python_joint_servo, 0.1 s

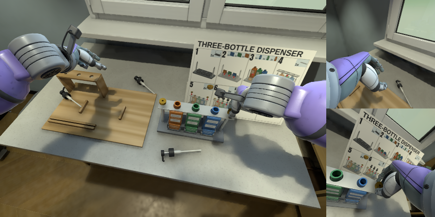R joints 79 59 -75 129 30 -91 93, 448 -214 157, 0 1 -100, 91 -41 0, 17, tips 15 30 124, 24 62 125, 7 63 125, -10 43 56. L joints 68 64 -52 119 29 -67 114, 563 246 243, 44 -44 -78, -71 -71 0, 34, tips 15 -22 125, 24 -71 125, 7 -71 125, -10 -40 66. Torso joints 457. Base. Head 3 54. Camera 148 4 573, 58 3 -81, 5 -100 0
right.servo_j([1.372, 1.023, -1.303, 2.259, 0.531, -1.590, 1.620])
right.gripper.move(0.017)
right.move_thumb(0.015, 0.030, 0.124)
right.move_index(0.024, 0.062, 0.125)
right.move_middle(0.007, 0.063, 0.125)
right.move_ring(-0.010, 0.043, 0.056)
left.servo_j([1.195, 1.109, -0.903, 2.082, 0.510, -1.170, 1.984])
left.gripper.move(0.034)
left.move_thumb(0.015, -0.022, 0.125)
left.move_index(0.024, -0.071, 0.125)
left.move_middle(0.007, -0.071, 0.125)
left.move_ring(-0.010, -0.040, 0.066)
torso.move(0.457)
base.move(0.000, 0.000, 0.000)
head.move(0.051, 0.948)

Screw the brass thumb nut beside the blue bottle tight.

right.servo_j([1.366, 0.835, -1.263, 2.154, 0.563, -1.968, 1.991])
right.gripper.move(0.003)
right.move_thumb(0.017, 0.046, 0.120)
right.move_index(0.023, 0.055, 0.123)
right.move_middle(0.006, 0.055, 0.122)
right.move_ring(-0.010, 0.042, 0.057)
left.servo_j([1.194, 1.108, -0.903, 2.082, 0.510, -1.169, 1.984])
left.move_ring(-0.010, -0.040, 0.065)
head.move(0.049, 0.946)
